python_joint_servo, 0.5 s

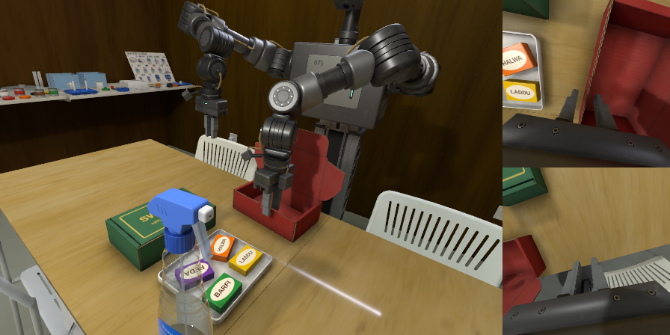R joints 116 37 -119 115 -70 13 -8, 483 -272 181, 0 0 -100, -12 -99 0, 18. L joints 101 -4 -129 71 -55 23 -109, 590 46 71, 0 0 -100, -99 12 0, 30. Torso joints 671. Base. Camera 1119 316 457, -76 -50 -42, -57 82 7
right.servo_j([2.028, 0.648, -2.069, 2.012, -1.227, 0.235, -0.140])
right.gripper.move(0.018)
left.servo_j([1.768, -0.073, -2.250, 1.234, -0.965, 0.401, -1.900])
left.gripper.move(0.030)
torso.move(0.671)
base.move(0.000, 0.000, 0.000)

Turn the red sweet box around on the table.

right.servo_j([2.026, 0.643, -2.070, 2.009, -1.227, 0.236, -0.138])
left.servo_j([1.718, -0.067, -2.230, 1.210, -0.977, 0.359, -1.924])
